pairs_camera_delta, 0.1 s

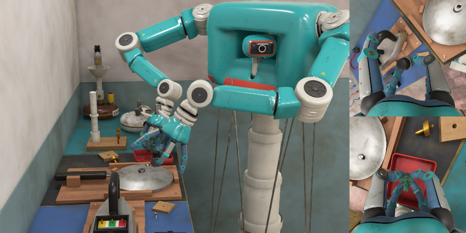R -88 109 1590, -33 94 1, 31 10 95, 21, tips 0 -19 121, 15 0 122, 0 15 121, -18 0 122. L -46 116 1224, -53 82 21, -10 -30 95, 22, tips 0 16 124, 75 0 122, 0 -19 122, -75 0 122. Base. Camera 617, 0 -96 -29

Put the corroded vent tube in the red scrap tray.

R: position x=+0 y=+7 z=+3 grip=-15 thumb thumb_x=-1 thumb_y=+28 thumb_z=-21 index index_x=-36 index_y=+0 index_z=-29 middle middle_x=-3 middle_y=-35 middle_z=-29 ring ring_x=+41 ring_y=+0 ring_z=-38 | L: position x=+0 y=+0 z=+0 grip=-15 thumb thumb_x=+0 thumb_y=-13 thumb_z=-6 index index_x=+0 index_y=+0 index_z=-1 middle middle_x=+0 middle_y=+20 middle_z=-11 ring ring_x=+0 ring_y=+0 ring_z=+0 | base forward=+0 left=+0 turn_left=+0.0
